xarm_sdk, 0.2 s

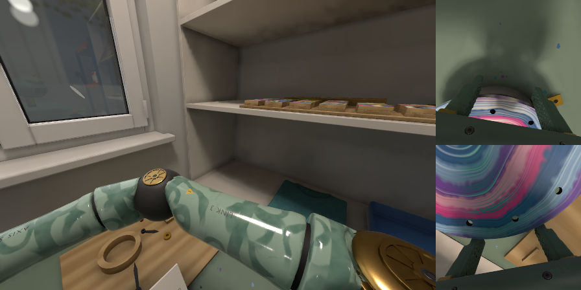R 507 97 87, -3 -2 -100, 79 -61 -1, 72. L 665 302 82, 0 1 -100, 79 -61 -1, 72. Base. Camera 189 -69 519, 62 -70 -35, -75 -66 0
right.set_servo_cartesian([506.5, 97.4, 87.3, -179.2, 1.9, 52.4])
right.set_gripper_position(557)
left.set_servo_cartesian([664.9, 301.9, 82.3, -179.6, -0.7, 52.4])
left.set_gripper_position(554)
base.move(0.0, 0.0, 0.0)

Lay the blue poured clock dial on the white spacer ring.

right.set_servo_cartesian([512.8, 98.3, 80.3, -180.2, 0.6, 51.2])
right.set_gripper_position(546)
left.set_servo_cartesian([663.8, 288.6, 72.1, -180.0, 0.7, 51.1])
left.set_gripper_position(542)
base.move(0.1, -0.2, 0.0)
